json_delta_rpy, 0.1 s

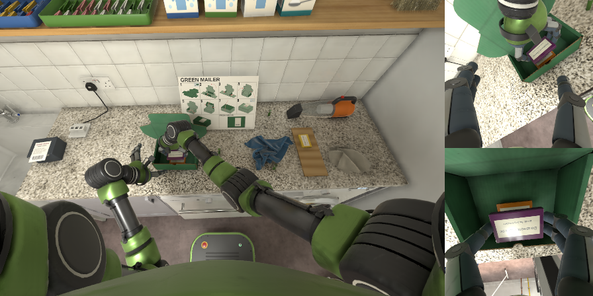R 534 235 87, 8 -3 -100, 1 -100 3, 79, tips 0 -50 145, 12 46 147, -12 46 147. L 436 299 211, 76 0 -65, -48 -67 -56, 126, tips 0 76 146, 12 -74 147, -12 -74 147. Base. Head 0 60. Camera 100 3 895, 50 0 -87, 0 -100 0

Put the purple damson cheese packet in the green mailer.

{"right": {"position": {"x": 0.1, "y": 0.5, "z": -11.3}, "grip": 0.51}}
